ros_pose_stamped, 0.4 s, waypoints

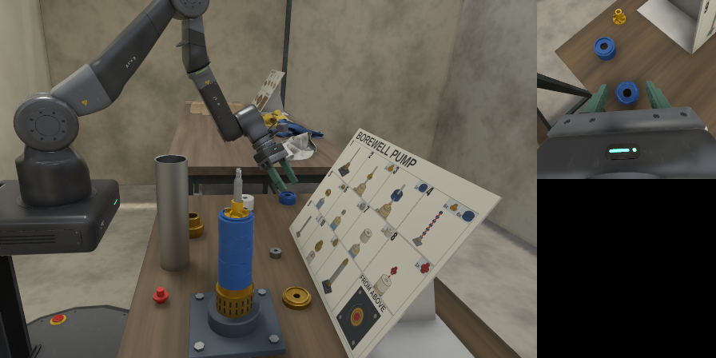R 650 93 780, 50 -41 -76, -63 -78 0, 68. Base. Camera 406 -839 1129, 18 92 -33, 98 -17 6
pose: {position: {x: 0.6499, y: 0.0932, z: 0.7795}, orientation: {x: 0.885, y: -0.315, z: 0.323, w: 0.115}}
gripper: {position: 0.0683}
base: {forward: 0.0000, left: 0.0000, turn_left: 0.000}

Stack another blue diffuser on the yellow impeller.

pose: {position: {x: 0.6505, y: 0.0938, z: 0.7413}, orientation: {x: 0.885, y: -0.315, z: 0.323, w: 0.116}}
